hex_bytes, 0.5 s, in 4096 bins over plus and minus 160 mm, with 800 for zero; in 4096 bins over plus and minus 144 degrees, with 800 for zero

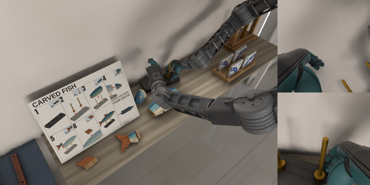R 181 876 908, -40 91 -14, -33 0 94, 38, tips 16 20 124, 24 72 125, 6 74 125, -10 40 66. L 72 739 779, -15 70 69, 15 71 -69, 96, tips 15 12 123, 24 -106 124, 6 -106 125, -10 -40 66. Base. Camera 1716, 0 75 66, 100 0 0

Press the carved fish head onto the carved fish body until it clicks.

81E8025388008008009CF8008008008008008008007CF800800800800800800800800800800000800800800800800800800800800800800800800800800
